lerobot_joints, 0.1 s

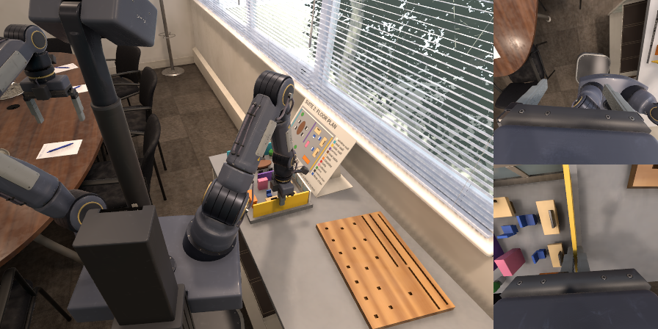R joints 19 31 -27 120 -6 19 40, 306 -415 72, 0 0 -100, -97 -24 0, 6. L joints -35 -13 -12 90 -22 110 17, 277 270 513, 0 0 -100, 0 -100 0, 110. Torso joints 545. Base. Camera -568 -225 958, 79 -5 -62, -8 -100 -2
{"right_j1.pos": 19.3, "right_j2.pos": 30.5, "right_j3.pos": -26.6, "right_j4.pos": 119.9, "right_j5.pos": -5.6, "right_j6.pos": 18.6, "right_j7.pos": 40.1, "right_grip.pos": 5, "left_j1.pos": -34.6, "left_j2.pos": -13.4, "left_j3.pos": -11.7, "left_j4.pos": 89.9, "left_j5.pos": -22.5, "left_j6.pos": 110.0, "left_j7.pos": 16.9, "left_grip.pos": 100, "t1.pos": 545.3, "forward.pos": 0.0, "left.pos": 0.0, "turn_left.pos": 0.0}

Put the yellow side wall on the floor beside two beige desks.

{"right_j1.pos": 19.5, "right_j2.pos": 30.6, "right_j3.pos": -26.5, "right_j4.pos": 119.7, "right_j5.pos": -5.5, "right_j6.pos": 18.8, "right_j7.pos": 40.0, "right_grip.pos": 16, "left_j1.pos": -34.6, "left_j2.pos": -13.3, "left_j3.pos": -11.6, "left_j4.pos": 89.9, "left_j5.pos": -22.5, "left_j6.pos": 110.1, "left_j7.pos": 16.9, "left_grip.pos": 100, "t1.pos": 545.3, "forward.pos": 0.0, "left.pos": 0.0, "turn_left.pos": 0.0}
